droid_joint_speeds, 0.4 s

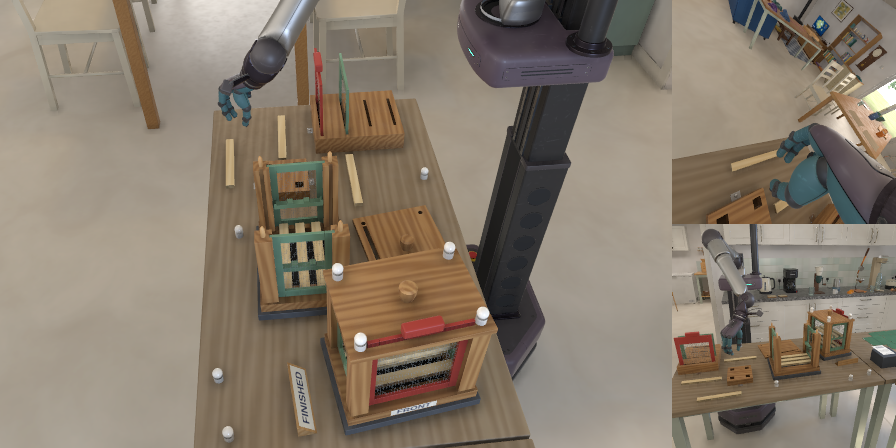R joints 15 72 32 78 81 -50 -64, 672 -24 1036, -1 -2 -100, 70 -71 0, 32, tips 15 24 124, 24 70 126, 6 70 126, -10 40 66, -21 39 60. Torso joints 978. Base. Camera 555 1204 1915, -7 -69 -72, -100 10 0

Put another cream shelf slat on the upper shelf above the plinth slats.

[0.19, 0.20, -0.14, -0.16, -0.44, 0.68, -0.39, 0.67, 0.000, 0.000, 0.000, 0.000, 0.000, 0.000, 0.000, 0.000, 0.000, 0.000, 0.000, 0.000, 0.000, 0.000, 0.000, 0.000, 0.000, 0.000, 0.000]
